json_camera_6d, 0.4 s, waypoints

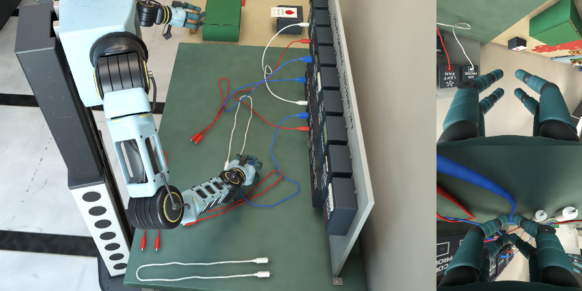R 103 59 1369, 38 -24 89, -90 -33 29, 4, tips 18 -7 131, 19 13 133, -19 7 132, -19 -6 132. L -70 -468 1555, 78 -15 61, -55 -63 55, 18, tips 19 17 131, 19 -17 131, -19 -17 131, -19 17 131. Base. Camera 1112, 0 -65 -76
{"right": {"position": [0.103, 0.059, 1.369], "rotation": [-0.229, 0.910, 0.346, -0.898, -0.334, 0.287], "gripper": 0.004, "thumb": [0.018, -0.007, 0.131], "index": [0.019, 0.013, 0.133], "middle": [-0.019, 0.007, 0.132], "ring": [-0.019, -0.006, 0.132]}, "left": {"position": [-0.070, -0.468, 1.555], "rotation": [-0.307, 0.760, 0.573, -0.549, -0.634, 0.546], "gripper": 0.018, "thumb": [0.019, 0.017, 0.131], "index": [0.019, -0.017, 0.131], "middle": [-0.019, -0.017, 0.131], "ring": [-0.019, 0.017, 0.131]}, "base": [0.000, 0.000, 0.000]}

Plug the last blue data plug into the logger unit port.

{"right": {"position": [0.105, 0.056, 1.367], "rotation": [-0.237, 0.910, 0.342, -0.891, -0.343, 0.296], "gripper": 0.000, "thumb": [0.018, 0.002, 0.127], "index": [0.019, -0.004, 0.126], "middle": [-0.019, -0.009, 0.125], "ring": [-0.019, 0.008, 0.125]}, "left": {"position": [-0.069, -0.467, 1.555], "rotation": [-0.309, 0.759, 0.573, -0.549, -0.634, 0.544], "gripper": 0.018, "thumb": [0.019, 0.017, 0.131], "index": [0.019, -0.017, 0.131], "middle": [-0.019, -0.017, 0.131], "ring": [-0.019, 0.017, 0.131]}, "base": [0.000, 0.000, 0.000]}
